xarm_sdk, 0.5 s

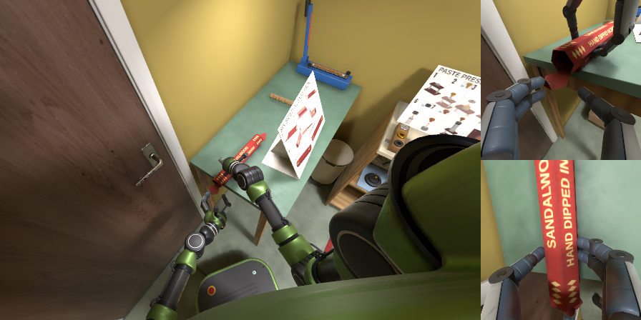R 550 -138 856, 44 -2 -90, -78 -50 -37, 45, tips 0 -31 145, 12 31 146, -12 30 147. L 460 -42 821, 93 -26 -26, -32 -92 -22, 50, tips 0 34 145, 12 -33 147, -12 -33 146. Base. Head -20 57. Camera 98 -24 1660, 51 -19 -84, -34 -94 0
right.set_servo_cartesian([550.2, -138.2, 856.1, -157.3, -13.9, -62.9])
right.set_gripper_position(300)
right.move_thumb(0.0, -31.1, 145.1)
right.move_index(11.5, 30.8, 146.3)
right.move_middle(-11.5, 30.4, 146.7)
left.set_servo_cartesian([460.4, -41.7, 821.3, -139.2, -70.0, -58.3])
left.set_gripper_position(339)
left.move_thumb(0.0, 34.4, 145.2)
left.move_index(11.5, -33.1, 146.6)
left.move_middle(-11.5, -32.8, 146.5)
base.move(0.0, 0.0, 0.0)
head.move(-20.1, 57.2)

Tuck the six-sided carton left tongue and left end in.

right.set_servo_cartesian([549.9, -138.0, 856.3, -157.3, -13.9, -62.9])
right.set_gripper_position(201)
right.move_thumb(0.0, -23.4, 143.4)
right.move_index(11.5, 24.3, 145.3)
right.move_middle(-11.5, 23.8, 145.6)
left.set_servo_cartesian([466.3, -51.9, 820.4, -139.4, -69.9, -58.2])
left.set_gripper_position(330)
left.move_index(11.5, -30.9, 146.6)
left.move_middle(-11.5, -32.3, 145.9)
head.move(-20.2, 57.2)
